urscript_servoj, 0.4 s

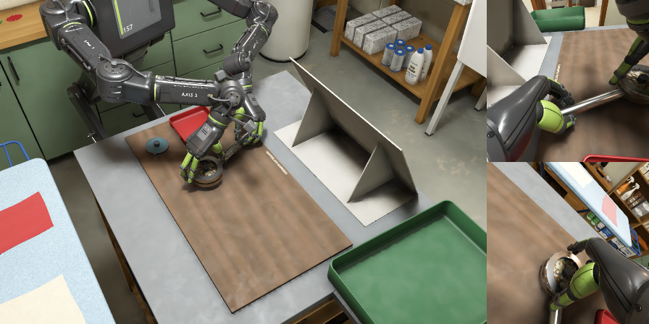R joints 85 11 -95 57 67 -112 141, 574 -175 51, 0 -1 -100, -14 -99 1, 96, tips 15 -12 123, 24 106 124, 6 107 125, -10 41 66, -21 39 60. L joints 62 28 -75 98 34 -59 91, 551 -8 30, 5 -50 -86, -99 -11 0, 16, tips 15 -32 124, 23 -62 124, 5 -64 125, -10 -43 56, -22 -42 51. Torso joints 395. Base. Camera 1243 -719 1001, -47 49 -73, 72 69 0
servoj([1.4900, 0.1992, -1.6622, 0.9928, 1.1620, -1.9567, 2.4581]) # right
rq_move(0) # right
set_thumb([0.015, -0.012, 0.123]) # right
set_index([0.024, 0.106, 0.124]) # right
set_middle([0.006, 0.107, 0.125]) # right
set_ring([-0.010, 0.041, 0.066]) # right
set_little([-0.021, 0.039, 0.060]) # right
servoj([1.0770, 0.4880, -1.3133, 1.7143, 0.5868, -1.0273, 1.5826]) # left
rq_move(213) # left
set_thumb([0.015, -0.032, 0.124]) # left
set_index([0.023, -0.062, 0.124]) # left
set_middle([0.005, -0.064, 0.125]) # left
set_ring([-0.010, -0.043, 0.056]) # left
set_little([-0.022, -0.042, 0.051]) # left
set_torso([0.395])
set_base([0.000, 0.000, 0.0000])

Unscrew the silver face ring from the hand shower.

servoj([1.4788, 0.0736, -1.6416, 0.6674, 1.2661, -2.0250, 2.6174]) # right
set_ring([-0.010, 0.041, 0.065]) # right
servoj([1.0762, 0.4883, -1.3140, 1.7143, 0.5851, -1.0277, 1.5824]) # left
rq_move(253) # left
set_thumb([0.015, -0.061, 0.112]) # left
set_index([0.021, -0.049, 0.120]) # left
set_middle([0.005, -0.047, 0.117]) # left
set_base([0.000, 0.000, 0.0001])
